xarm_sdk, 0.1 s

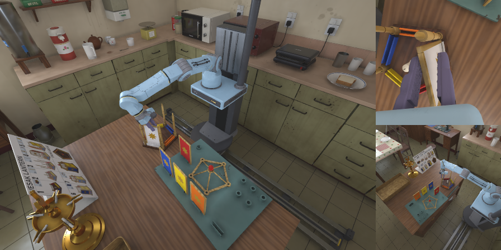R 712 151 174, -25 44 -86, 87 50 0, 21. Base. Camera 1033 796 843, -48 -54 -69, -73 69 -3
arm.set_servo_cartesian([712.1, 151.1, 173.9, -179.8, -30.3, 119.7])
arm.set_gripper_position(248)
base.move(0.0, 0.0, 0.0)

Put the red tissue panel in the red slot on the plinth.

arm.set_servo_cartesian([711.6, 152.9, 203.9, -179.9, -30.3, 119.5])
base.move(0.0, 0.2, 0.0)
